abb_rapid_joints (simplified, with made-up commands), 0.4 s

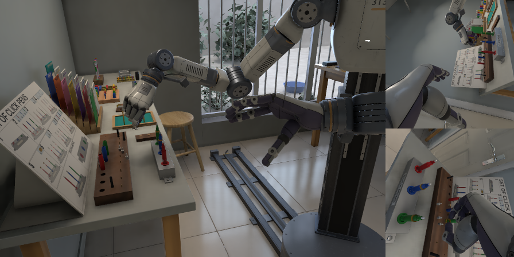R joints -11 39 53 92 51 -73 -60, 367 -699 113, 8 -41 -91, 98 20 0, 2, tips 18 34 106, 18 57 108, 7 44 70, -10 41 62, -21 40 56. L joints 53 -6 -61 63 108 -32 -110, 563 -299 209, 48 -71 -52, 51 71 -49, 96, tips 15 12 123, 21 -106 124, 4 -106 125, -13 -107 122, -28 -104 102. Torso joints 716. Base. Camera 1085 -207 453, -85 -35 -39, -36 93 -4
T_ROB_R: MoveAbsJ [-11.1,38.5,52.9,92.3,51.3,-73.4,-59.5], v10, fine, tool0;
T_ROB_R: g_MoveTo 1.6;
T_ROB_R: Set_thumb [17.6,33.9,106.2];
T_ROB_R: Set_index [18.4,57.4,107.7];
T_ROB_R: Set_middle [6.6,43.6,69.9];
T_ROB_R: Set_ring [-9.7,41.2,61.8];
T_ROB_R: Set_little [-21.4,40.2,56.4];
T_ROB_L: MoveAbsJ [53.4,-6.2,-61.4,62.9,107.9,-32.4,-110.1], v10, fine, tool0;
T_ROB_L: g_MoveTo 96.0;
T_ROB_L: Set_thumb [15.1,12.0,123.1];
T_ROB_L: Set_index [21.1,-105.7,124.2];
T_ROB_L: Set_middle [4.0,-106.2,125.3];
T_ROB_L: Set_ring [-12.5,-106.9,121.5];
T_ROB_L: Set_little [-28.1,-104.4,102.2];
Set_torso [716.2];
Set_base [0.0,0.0,0.0];

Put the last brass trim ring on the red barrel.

T_ROB_R: MoveAbsJ [-5.9,32.1,40.5,106.6,32.6,-76.1,-36.6], v300, fine, tool0;
T_ROB_R: g_MoveTo 0.0;
T_ROB_R: Set_thumb [18.2,35.7,105.4];
T_ROB_R: Set_index [18.3,56.1,107.1];
T_ROB_R: Set_middle [6.6,43.6,69.8];
T_ROB_R: Set_ring [-9.8,41.3,61.7];
T_ROB_R: Set_little [-21.2,40.2,56.4];
Set_base [0.1,0.1,0.0];
